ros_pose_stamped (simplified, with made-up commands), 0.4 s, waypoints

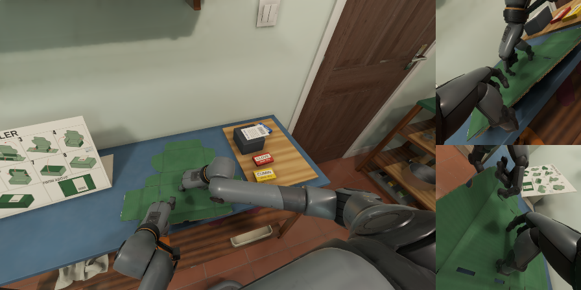R 503 -76 799, 30 -8 -95, 38 92 4, 45, tips 17 5 121, 27 89 123, 6 44 75, -13 40 67. L 414 39 814, 24 -9 -97, -89 38 -26, 30, tips 16 -14 108, 27 -78 109, 6 -44 75, -13 -40 67. Base. Camera 120 -29 1448, 64 -25 -73, -37 -93 0
right_pose: {position: {x: 0.5033, y: -0.0763, z: 0.7993}, orientation: {x: 0.194, y: 0.969, z: -0.008, w: 0.155}}
right_gripper: {position: 0.0451}
right_thumb: {thumb_x: 0.0168, thumb_y: 0.0046, thumb_z: 0.1211}
right_index: {index_x: 0.0274, index_y: 0.0888, index_z: 0.1233}
right_middle: {middle_x: 0.0056, middle_y: 0.0435, middle_z: 0.0751}
right_ring: {ring_x: -0.0131, ring_y: 0.0402, ring_z: 0.0668}
left_pose: {position: {x: 0.4138, y: 0.0395, z: 0.8136}, orientation: {x: -0.546, y: 0.827, z: -0.107, w: 0.077}}
left_gripper: {position: 0.0299}
left_thumb: {thumb_x: 0.0163, thumb_y: -0.0142, thumb_z: 0.1083}
left_index: {index_x: 0.0268, index_y: -0.0775, index_z: 0.1089}
left_middle: {middle_x: 0.0056, middle_y: -0.0437, middle_z: 0.0750}
left_ring: {ring_x: -0.0131, ring_y: -0.0404, ring_z: 0.0667}
base: {forward: 0.0000, left: 0.0000, turn_left: 0.000}

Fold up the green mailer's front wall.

right_pose: {position: {x: 0.5009, y: -0.0769, z: 0.7851}, orientation: {x: 0.191, y: 0.970, z: -0.013, w: 0.147}}
right_gripper: {position: 0.0462}
right_thumb: {thumb_x: 0.0208, thumb_y: 0.0048, thumb_z: 0.1220}
right_index: {index_x: 0.0273, index_y: 0.0915, index_z: 0.1235}
right_middle: {middle_x: 0.0056, middle_y: 0.0435, middle_z: 0.0752}
right_ring: {ring_x: -0.0131, ring_y: 0.0402, ring_z: 0.0669}
left_pose: {position: {x: 0.4597, y: 0.0350, z: 0.8350}, orientation: {x: -0.606, y: 0.790, z: -0.068, w: 0.061}}
left_gripper: {position: 0.0265}
left_thumb: {thumb_x: 0.0169, thumb_y: -0.0174, thumb_z: 0.1073}
left_index: {index_x: 0.0268, index_y: -0.0780, index_z: 0.1097}
left_middle: {middle_x: 0.0056, middle_y: -0.0437, middle_z: 0.0751}
left_ring: {ring_x: -0.0132, ring_y: -0.0404, ring_z: 0.0668}
